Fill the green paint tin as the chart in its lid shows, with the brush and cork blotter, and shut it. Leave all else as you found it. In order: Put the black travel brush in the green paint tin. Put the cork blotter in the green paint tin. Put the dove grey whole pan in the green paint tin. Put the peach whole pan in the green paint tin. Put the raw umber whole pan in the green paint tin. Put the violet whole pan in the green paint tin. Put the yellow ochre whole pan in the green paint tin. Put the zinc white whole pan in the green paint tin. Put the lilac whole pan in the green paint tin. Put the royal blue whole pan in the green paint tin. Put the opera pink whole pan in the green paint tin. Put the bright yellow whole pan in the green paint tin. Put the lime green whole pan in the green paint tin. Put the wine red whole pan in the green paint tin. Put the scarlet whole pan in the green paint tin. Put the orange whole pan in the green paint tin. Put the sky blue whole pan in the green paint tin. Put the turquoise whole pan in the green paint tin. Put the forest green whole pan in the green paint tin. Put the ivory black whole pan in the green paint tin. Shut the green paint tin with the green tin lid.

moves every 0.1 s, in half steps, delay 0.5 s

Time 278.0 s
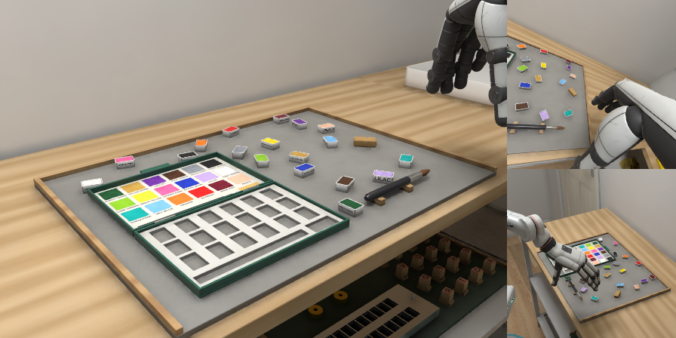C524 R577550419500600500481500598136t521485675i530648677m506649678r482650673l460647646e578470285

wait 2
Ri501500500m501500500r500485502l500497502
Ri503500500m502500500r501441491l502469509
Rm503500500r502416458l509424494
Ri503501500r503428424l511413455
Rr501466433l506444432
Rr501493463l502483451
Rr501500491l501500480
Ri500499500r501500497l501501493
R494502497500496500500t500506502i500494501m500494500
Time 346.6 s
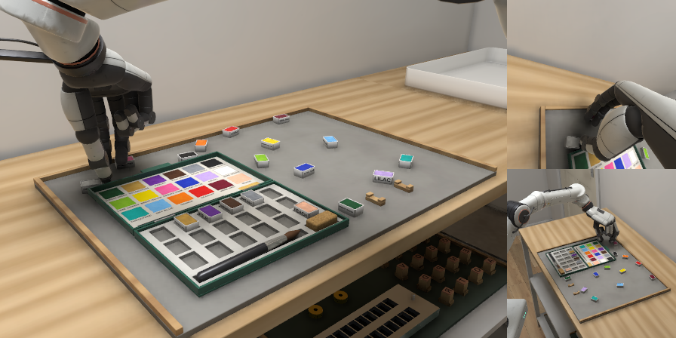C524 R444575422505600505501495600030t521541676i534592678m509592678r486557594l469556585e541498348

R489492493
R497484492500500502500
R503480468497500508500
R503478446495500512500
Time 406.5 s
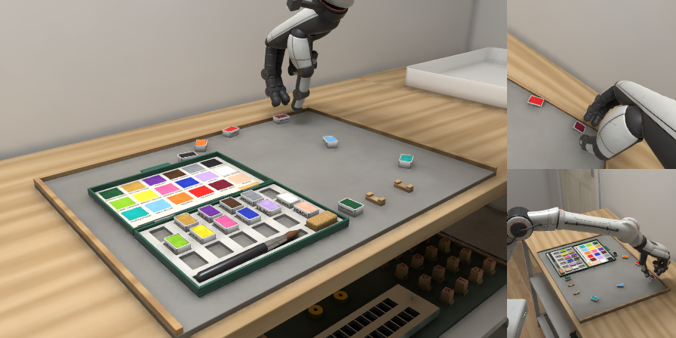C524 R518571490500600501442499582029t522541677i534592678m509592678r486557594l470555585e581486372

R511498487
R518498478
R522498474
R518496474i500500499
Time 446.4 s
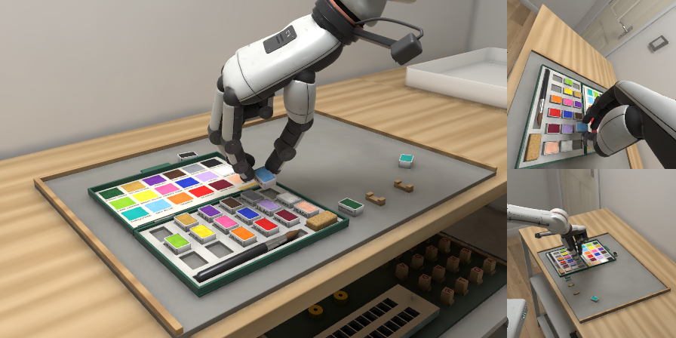C524 R500566396493596525401496485013t521549676i534585679m509582677r486559584l469558576e605469321

R492508483
Rt502503499i499495498
hold
hold
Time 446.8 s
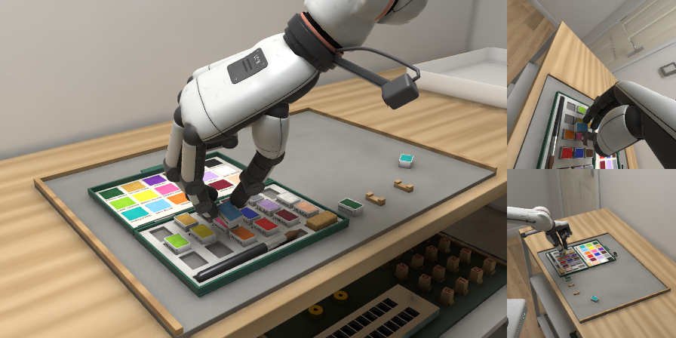C524 R490568375487594532403496474013t521549676i534585679m509582677r486559584l469558576e611470318

R502502500500502504500
R504502500503504508500
R506502497503506512500
R506502499501506514500
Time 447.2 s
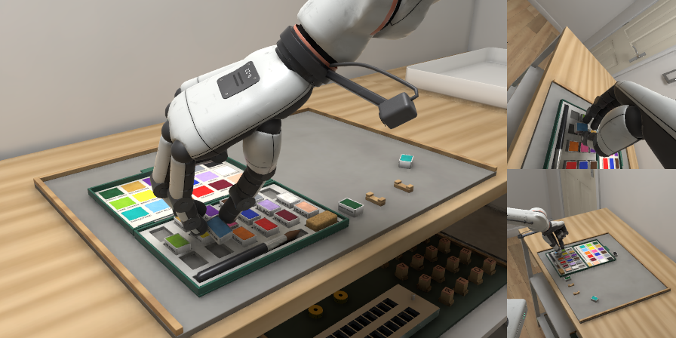C524 R488569371486594531404495472013t522549676i533585678m509582677r486559584l469558576e611470319

R506514499501504508500
R504522502
R502516500
R502506496
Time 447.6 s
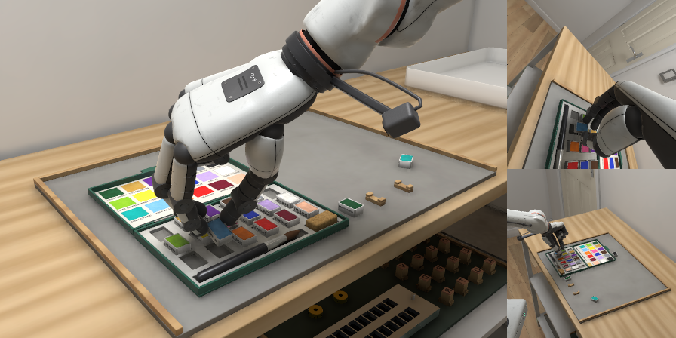C524 R488570371483593533404491474013t522548676i533584678m509582677r486559584l469558576e612470318

R501500494
R502500496i500497499
Rt501501500i500499500
R502502500t501499500i500501500m500501500
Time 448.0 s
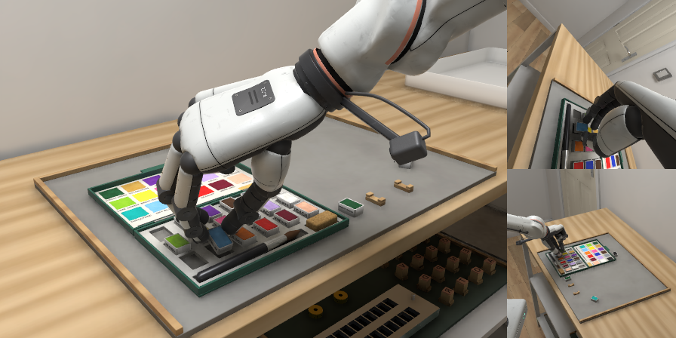C524 R488573371479592534404487476013t522548676i533584678m509582677r486559584l469558576e614470317

Rt501498500i500502500m500502500
hold
hold
R500498500
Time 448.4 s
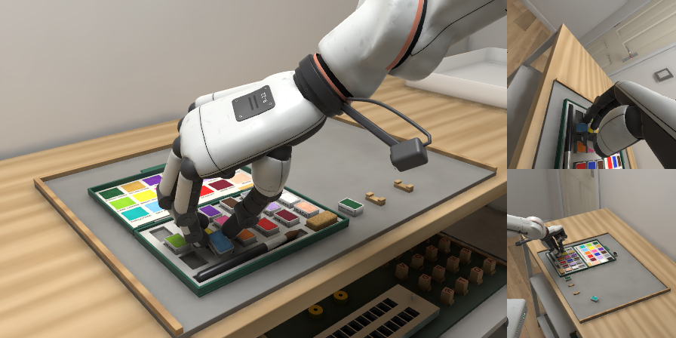C524 R488574370479592534404487476013t521548676i534584678m509582677r486559584l469558576e614470318

R500492500
R502486500
R502476500
R502474500i500501500m500502500r500500503l500499502
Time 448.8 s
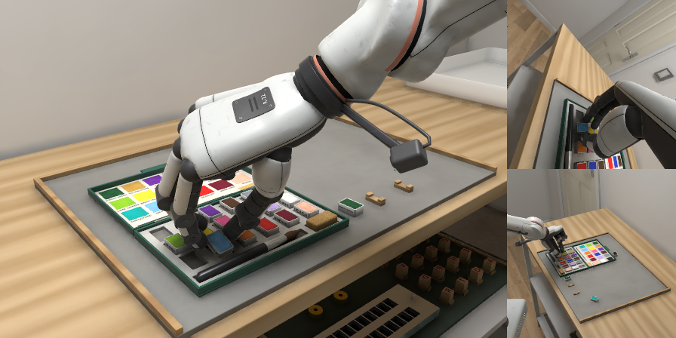C524 R488574370479592534404487476017t522547676i534586678m509584677r486559584l469558576e614470318

R500482500t499500501m500503501r500501504l501497504
Rt499499501r500501505l501498504
Rr500500503l501498504
Rr500500503
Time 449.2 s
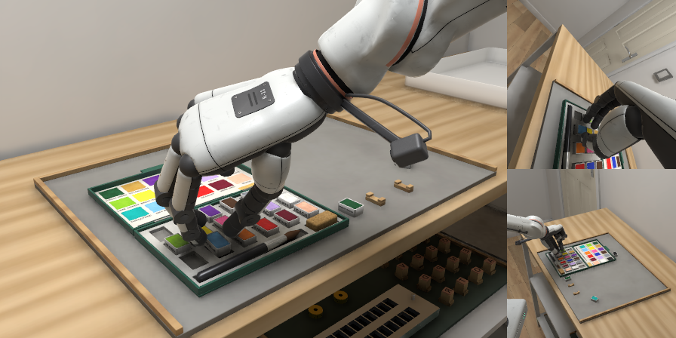C524 R488572370479592534404487476017t522546676i534586678m509584677r486559584l469558576e614471317

Rt500498500i500502500m500503500r500499502l500500503
R496496502496498498500t500495500i500505500m500505500r500499502
R486494505489496493500m500505500r500499502
R471496511477494486500r500499502l501500501
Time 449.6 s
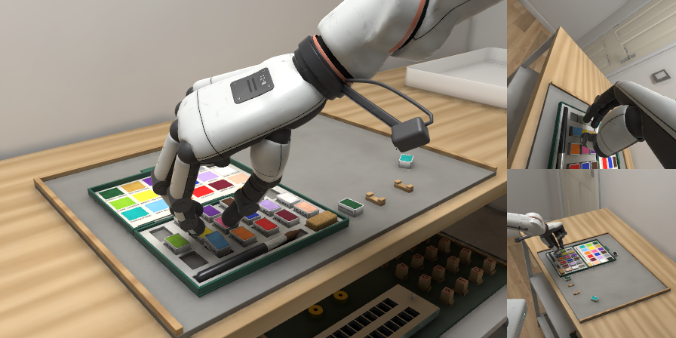C524 R488569370479592534404487476020t522546677i534587678m509587678r486560589l470555581e616471317

R459502514468492481500
R457508516466492481500r500499501
R465512513473494484500r500499501
R483514508483496491500
R496514502
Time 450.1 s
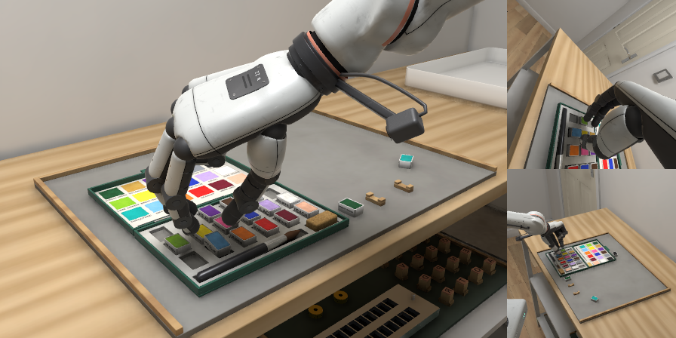C524 R487569370481593530404488475028t521542677i534591678m509591678r486559592l469555584e613470318

R502508500
R504500498
R506498495
R507498493
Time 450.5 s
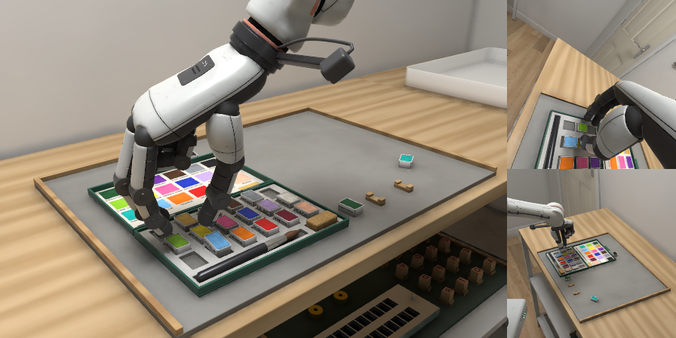C524 R479571372493600507404496472030t521541677i534592678m509592678r486557593l470555584e594470329

R507500493
R505500493
R505498493
R505496493
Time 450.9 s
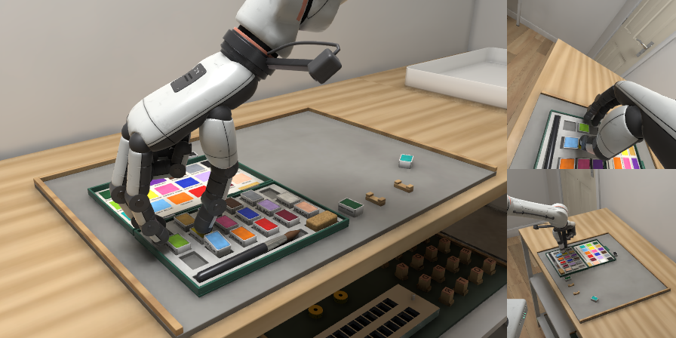C524 R478573372494600504404496471030t521541677i534592678m509592678r486557594l470555584e591470331

R504490498
R506484499504502502500
R526482500523502510500
R548486496546502518500
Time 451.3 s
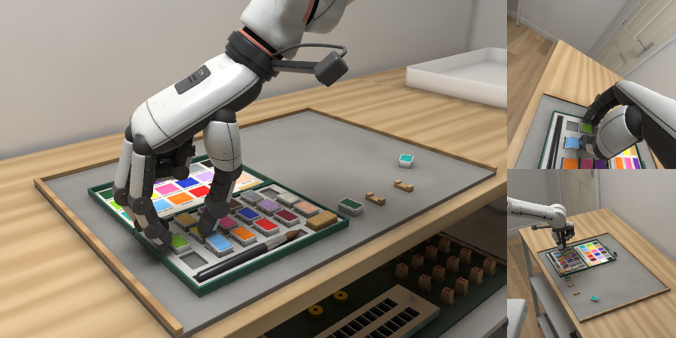C524 R479573371494600505404496471030t521541677i534592678m509592678r486557594l470555584e593470330

R554490495552502522500
R536494497533500515500
R514498499512500505500
hold
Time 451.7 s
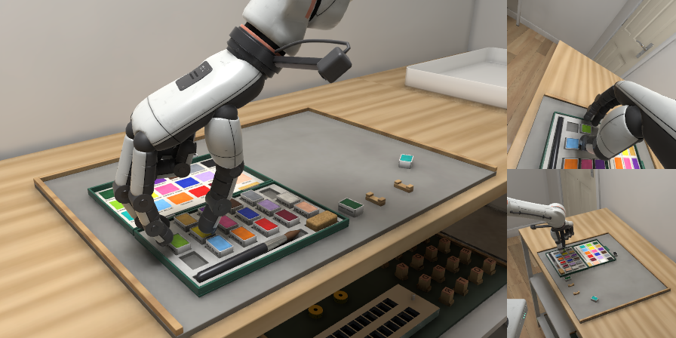C524 R480571370493600506404495472030t521541677i534592678m509592678r486557594l470555584e595470329

R500500502
hold
hold
R513490511498504498500
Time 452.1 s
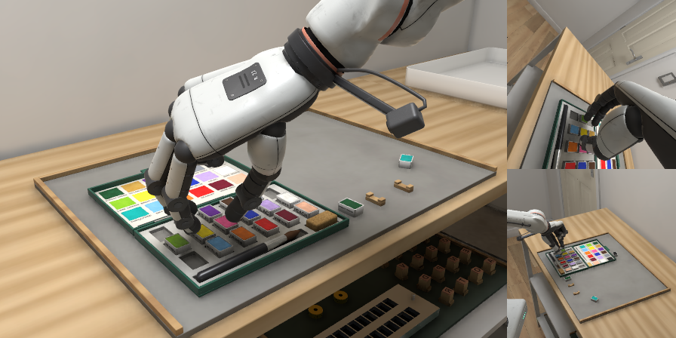C524 R488569371481592535405491471030t521541677i534592678m509592678r486557594l470555584e614470317

R526482524496510498500
R550478546492520499500
R572484566490530497500
R585488581488536495500
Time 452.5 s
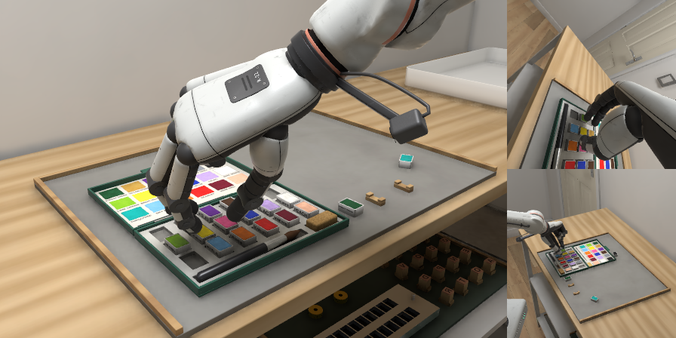C524 R488569371481591536405492471030t521541677i534592678m509592678r486557594l470555584e614471317

R592492586486538495500
R596496590486538495500
R596500588486538495500
R598502590486540497500
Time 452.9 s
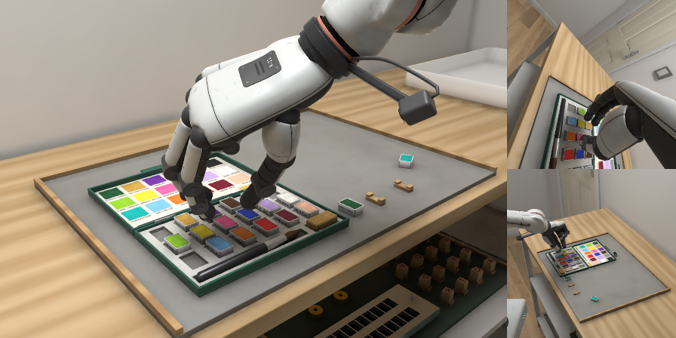C524 R494566376485593534403492479030t521541677i534592678m509592678r486557594l470555584e617471315

R598504590488540497500
R596506588488540497500
R596508588488540499500
R598510588488538501500
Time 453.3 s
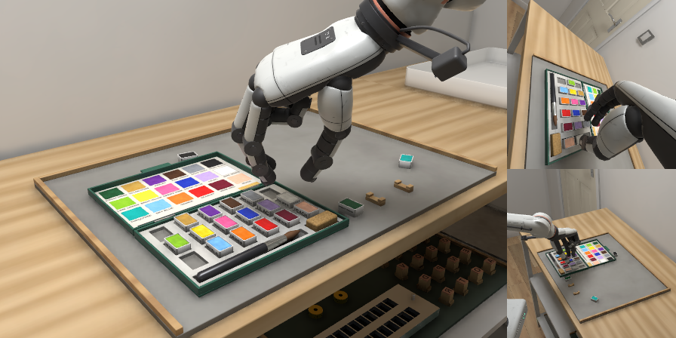C524 R511564391493596528400492502030t521541677i534592678m509592678r486557594l470555584e617472307

R596512586488538501500
R592514582488536503500
R587516577490534503500
R565520557494526501500
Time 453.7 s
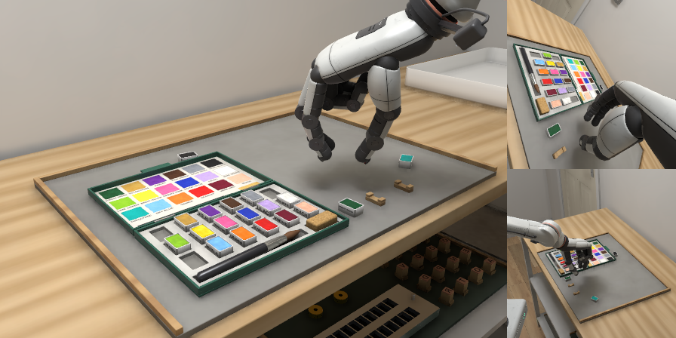C524 R532565410499598517405494531030t521541677i534592678m509592678r486557594l470555584e610472306

R539518535498516500500
R517512515
hold
R500500500
